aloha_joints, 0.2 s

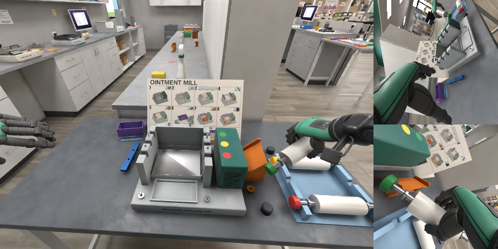R joints 53 80 -48 117 60 -53 4, 524 -331 984, 24 -27 -93, 85 52 7, 41, tips 18 18 125, 21 75 125, 4 74 125, -12 74 121, -27 85 110. L joints 5 41 45 117 92 -98 -68, 397 401 1063, 50 -4 -86, -32 92 -23, 96, tips 15 12 123, 21 -106 124, 4 -106 125, -13 -107 122, -28 -104 102. Torso joints 268. Base. Head 3 30. Camera 136 3 1339, 81 4 -58, 5 -100 -1
[0.093, 0.724, 0.782, 2.039, 1.611, -1.706, -1.180, 1.00, 0.015, 0.012, 0.123, 0.021, -0.106, 0.124, 0.004, -0.106, 0.125, -0.013, -0.107, 0.122, -0.028, -0.104, 0.102, 0.920, 1.390, -0.837, 2.035, 1.050, -0.920, 0.070, 0.43, 0.018, 0.018, 0.125, 0.021, 0.075, 0.125, 0.004, 0.074, 0.125, -0.012, 0.074, 0.121, -0.027, 0.085, 0.110, 0.268, 0.000, 0.000, 0.000, 0.048, 0.517]

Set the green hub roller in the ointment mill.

[0.091, 0.722, 0.784, 2.038, 1.612, -1.707, -1.182, 1.00, 0.015, 0.012, 0.123, 0.021, -0.106, 0.124, 0.004, -0.106, 0.125, -0.013, -0.107, 0.122, -0.028, -0.104, 0.102, 1.017, 1.252, -0.831, 2.043, 1.052, -1.091, -0.147, 0.28, 0.020, 0.070, 0.100, 0.020, 0.044, 0.115, 0.005, 0.056, 0.119, -0.012, 0.068, 0.120, -0.027, 0.085, 0.110, 0.268, 0.000, 0.000, 0.000, 0.048, 0.517]
